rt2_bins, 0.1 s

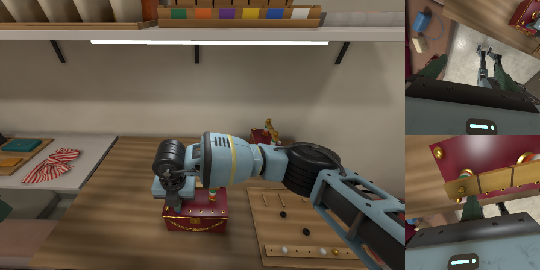R 422 34 931, 0 1 -100, -15 -99 -1, 0. L 287 301 1205, 0 0 -100, 0 -100 0, 110. Base. Head -7 37. Camera 150 -11 1409, 79 -10 -60, -12 -99 0

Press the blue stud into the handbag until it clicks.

0 128 128 131 128 128 128 255 128 128 128 128 128 128 0 128 128 128 128 128
